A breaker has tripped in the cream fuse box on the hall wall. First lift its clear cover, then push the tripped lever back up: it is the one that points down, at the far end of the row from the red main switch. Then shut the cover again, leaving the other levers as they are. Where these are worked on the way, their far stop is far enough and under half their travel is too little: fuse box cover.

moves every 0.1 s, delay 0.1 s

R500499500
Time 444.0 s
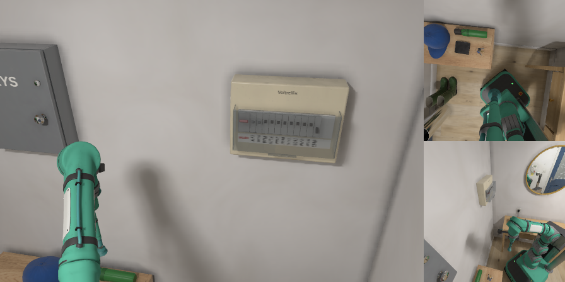C529 R420685427501600501600499506040e440657346

R507495503502500500500
R517489508506501500500
R528482513511501499500
R536476516514501499500
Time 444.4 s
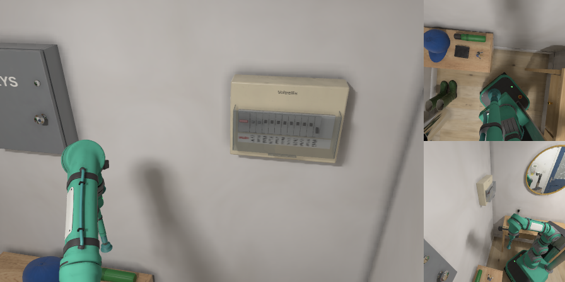C529 R423683429501600505600499506040e440657345

R541474517516502499500
R543475517517502498500
R543476515518502498500
R543478514518502498500
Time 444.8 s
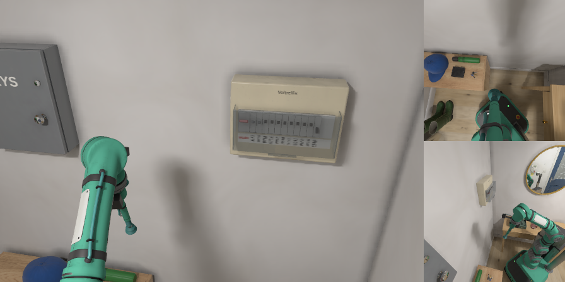C529 R443671437503595531600496503040e439657338

R541480512517502498500
R539482510516502498500
R537484508516502498500
R536485508516502498500
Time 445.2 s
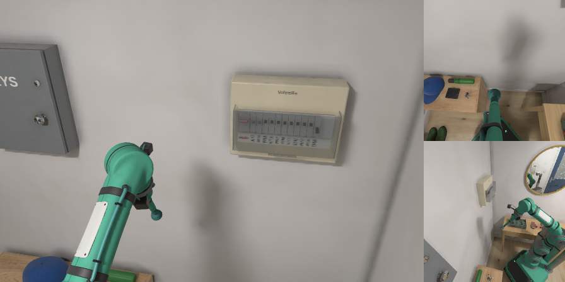C529 R461663442505584553600495499040e434659331

R535486507515502498500
R534488506514502498500
R534489506514502498500
R534489505515502498500
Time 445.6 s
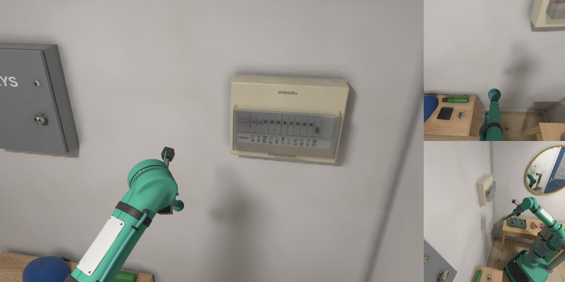C529 R476657444507570571600494496040e425660329

R535489505516502498500
R536488504516502498500
R539489505516502499500
R541488505517502499500
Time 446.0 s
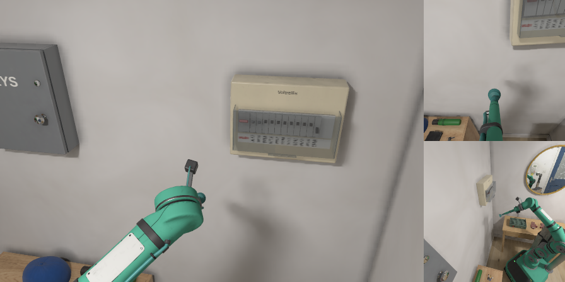C529 R492652446510552585599494492040e417661332

R542488504518502498500
R542488504519503498500
R543488504519503499500
R543487504519502499500
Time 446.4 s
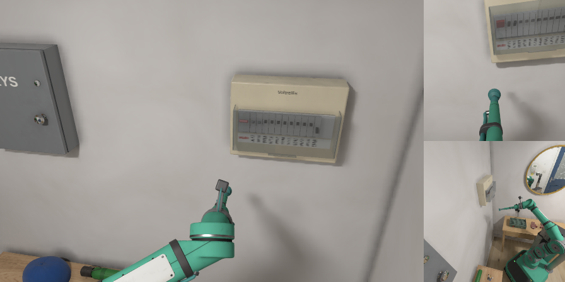C529 R511647448514527595599494487040e417660339

R542487505519502499500
R542486505519503498500
R542486506519503498500
R543486506518502499500
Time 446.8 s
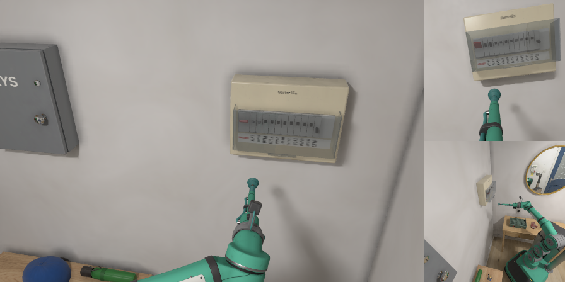C529 R530642449517500599599497483040e425657344

R538487506517502499500
R530489506514502499500
R520491505510501499500
R512494503507501500500
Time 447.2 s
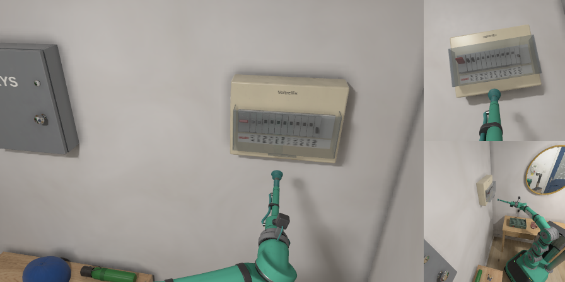C529 R545637451519479596598499481040e438656348

R505496501
hold
hold
R499500501
hold
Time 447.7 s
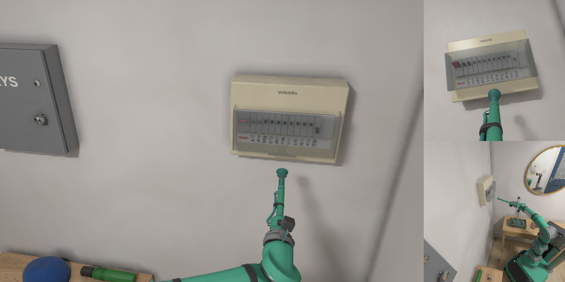C529 R548636452520474595598500480040e441656349

hold
R499499501
hold
R498499501
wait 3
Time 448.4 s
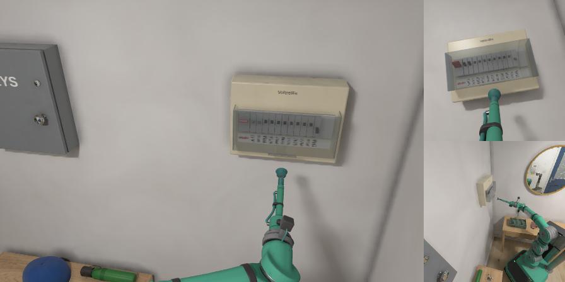C529 R547636452520474595598500480040e441656349

R502498512
R504498524
R505498531
R504495532
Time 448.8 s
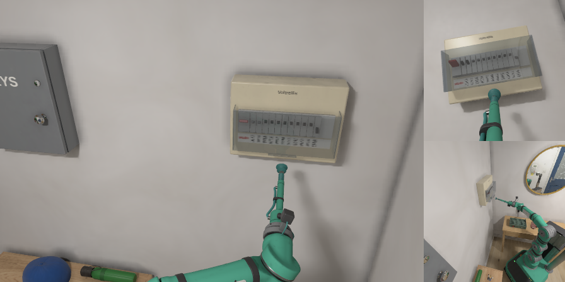C529 R549635459519475595598500480040e444657350

R504493527
R503490519
R501488507
R498487496
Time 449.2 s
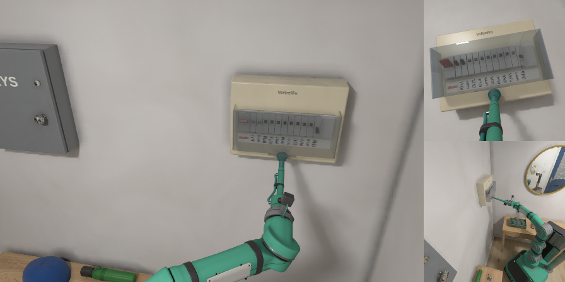C529 R551632469519475595598500480040e450657354

R496487485
R495485478
R493476470502500499500
R493468467504500499500
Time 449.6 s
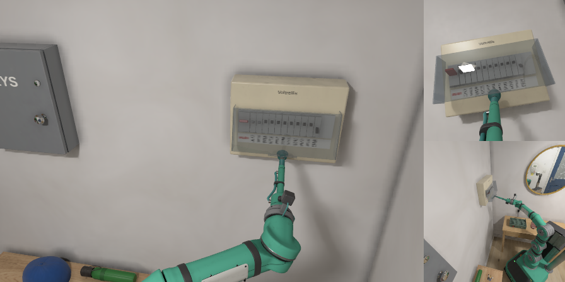C529 R549626462519474595598500480040e447657352

R493460470505500499500
R494455475505500499500
R496453483504500499500
R497453491504500499500
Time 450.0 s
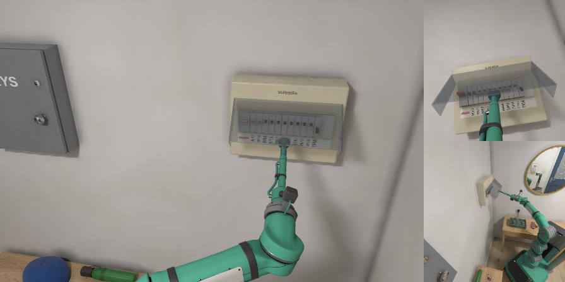C529 R547608449519467593598500480040e443657350

R499456497504500499500
R499460500504500499500
R500467502
R499474504503500500500
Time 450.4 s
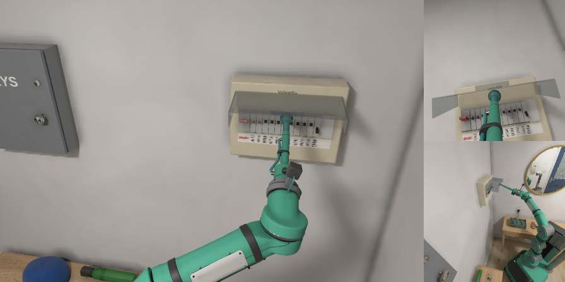C529 R546591448518464591598500480040e448657351

R499485503
hold
R499498500
hold
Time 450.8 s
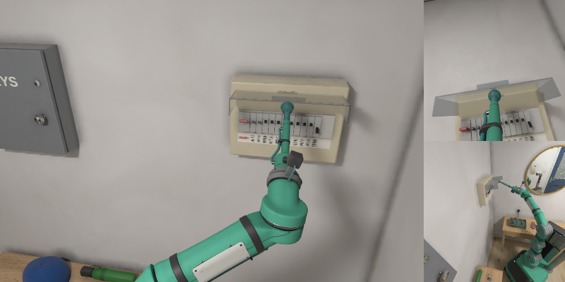C529 R546584449518461590598500481040e451657353

hold
R504512500498501500500
R508526500496501501500
R514535501494500501500
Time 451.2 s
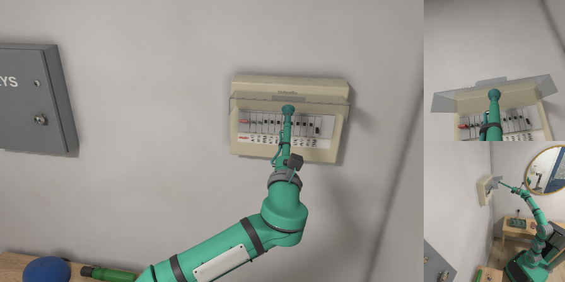C529 R548588449519463591598500480040e451657352

R520540503492499501500
R526540506492500502500
R527537509492500502500
R528533514491500501500
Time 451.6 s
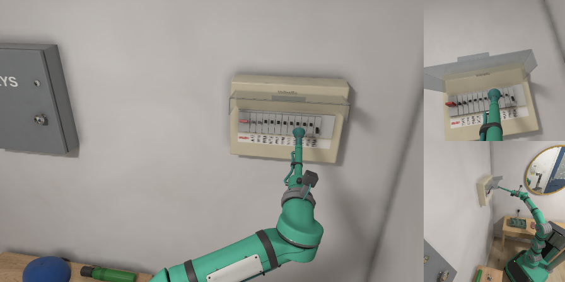C529 R557605450520473594598500480040e454658353

R530530518492500501500
R526521523494500501500
R521514526495500501500
R514506525497500501500
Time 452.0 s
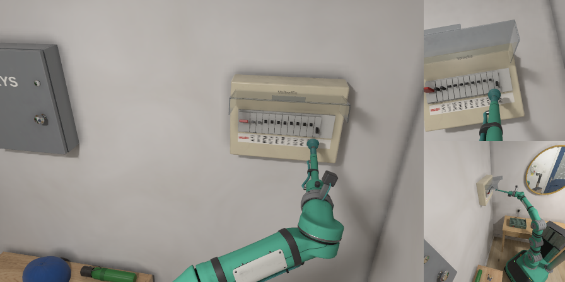C529 R570617459520484597598500480040e466661357

R508500520
R503494512
R500491506
R498489501
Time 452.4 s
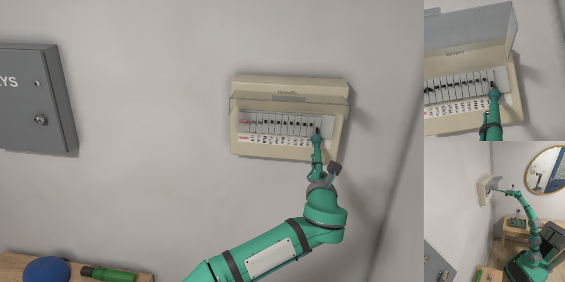C529 R573617466520486597598500480040e474664361

R498489499
R499489498
R498489497
R497493494
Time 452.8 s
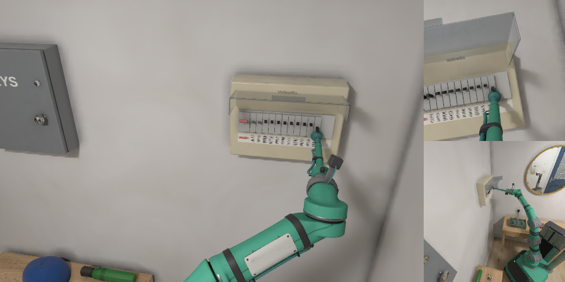C529 R573613466520486597598500480040e476665362

R497498491
hold
hold
hold
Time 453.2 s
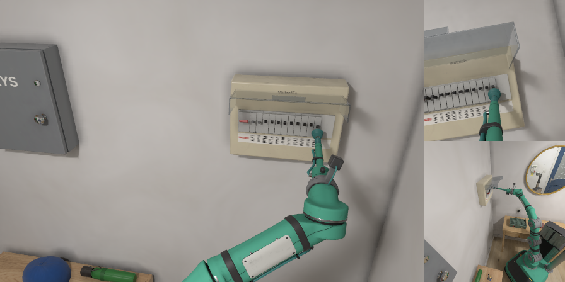C529 R572611463520486597598500480040e475664361

R499499500
hold
hold
R499499500
hold
R499499500
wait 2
R494499488
R488497475502500499500
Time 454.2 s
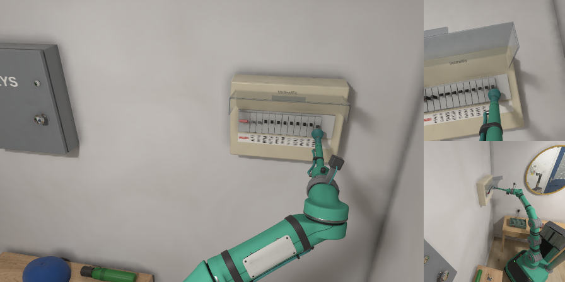C529 R572611463520486597598500480040e475664361

R481491466504500499500
R477487464505500499500
R474479465506500499500
R474472470507500499500
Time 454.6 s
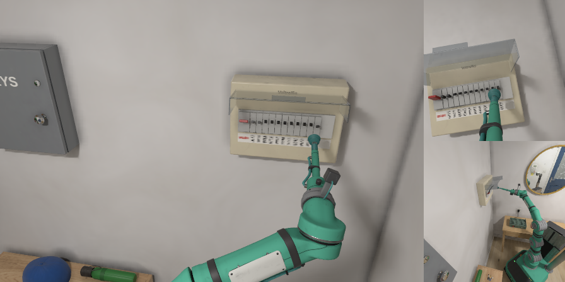C529 R565608449520480596598500480040e463660355

R474464477507500498500
R473457484508499498500
R476452493508499498500
R479450500507500498500
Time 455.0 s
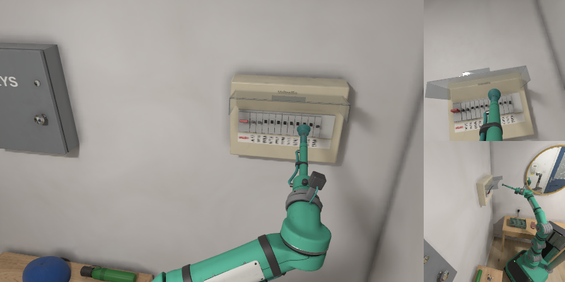C529 R555596439519470594598500480040e454658351

R484451507505500499500
R488456513503500500500
R494470521502501500500
R497486526
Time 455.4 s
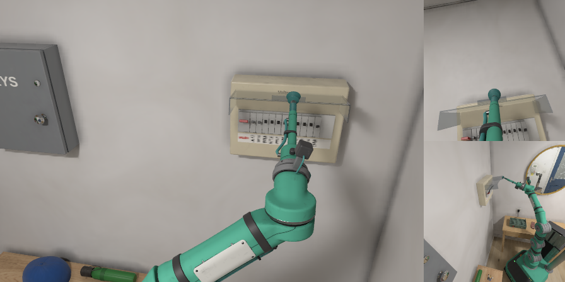C529 R547573441518462591598500481040e458658353

R500506520
R500522509
R498533496499500500500
R497540490496500501500
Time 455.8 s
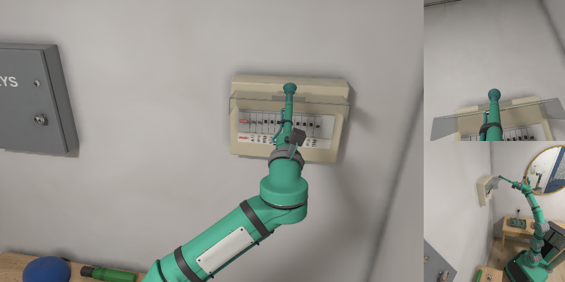C529 R547574448519461590598500480040e457658355

R497545492494500501500
R499549500493499501500
R501548508491499501500
R503545515490500502500
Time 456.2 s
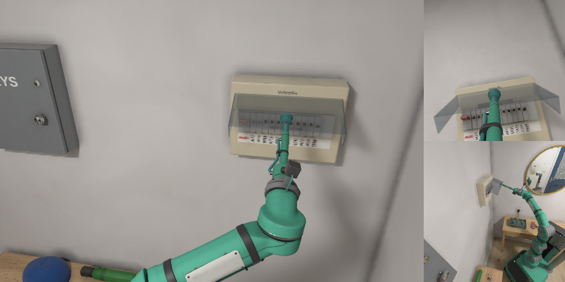C529 R546593445519467592598500480040e446657351

R503538521489500502500
R505533526488499502500
R505526527489500502500
R505520526492500502500
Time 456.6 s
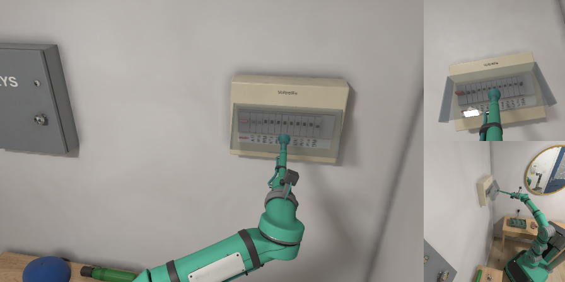C529 R547611454519482596598500480040e447657351

R503511521494500501500
R503508517495500501500
R500503510
R499501503499500500500
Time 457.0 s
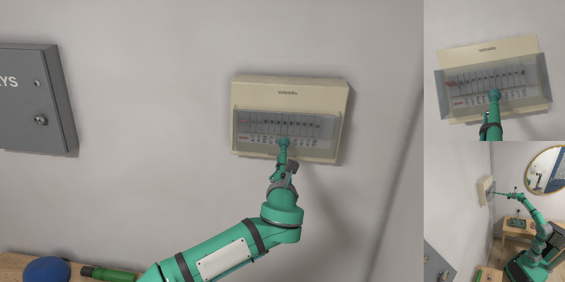C529 R550618463520492598598500480040e451657354

R498500491
R495500479
R490501466
R486504458
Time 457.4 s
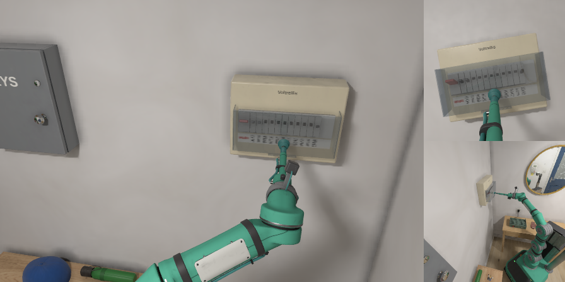C529 R549618460520493598598500480040e449657352

R485507459
R486508465
R490507474
R493504483
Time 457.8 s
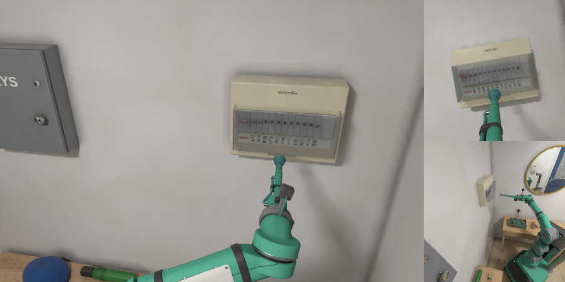C529 R543621442520492598598500480040e438656348

R497502492
hold
hold
hold
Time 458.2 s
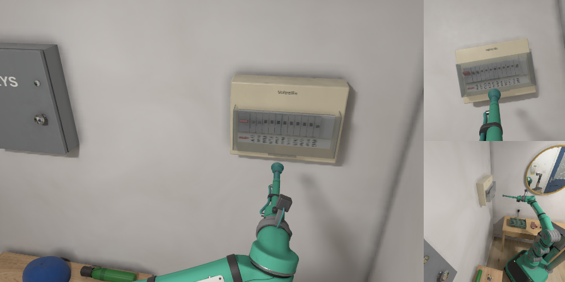C529 R541622437520493598598500480040e435656348

hold
hold
hold
R500500501
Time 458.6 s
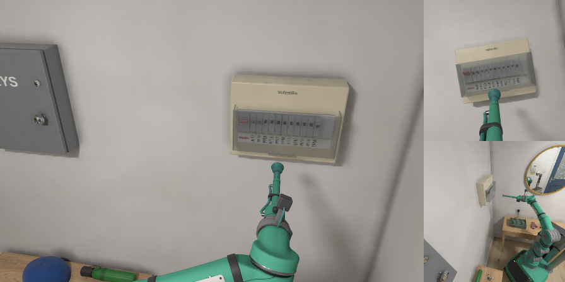C529 R541622437520493598598500480040e435656348

hold
hold
hold
hold
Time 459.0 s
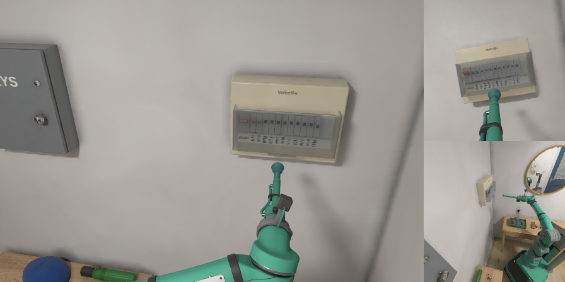C529 R541623437520493598598500480040e435656348

done
